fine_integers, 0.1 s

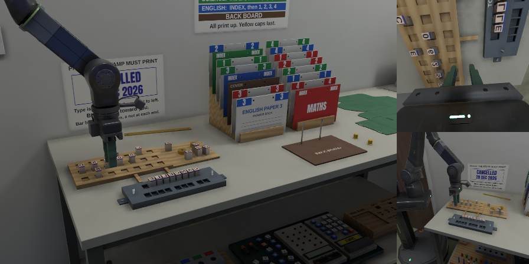R 433 -245 918, 0 -1 -100, -40 -92 0, 31. Base. Camera -112 -1001 1343, 72 60 -36, 64 -77 0
43264,-24545,91754,30708,-6388,32,3081,0,0,0

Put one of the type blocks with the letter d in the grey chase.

41527,-19448,91695,30748,-6381,11,3081,-3,0,0
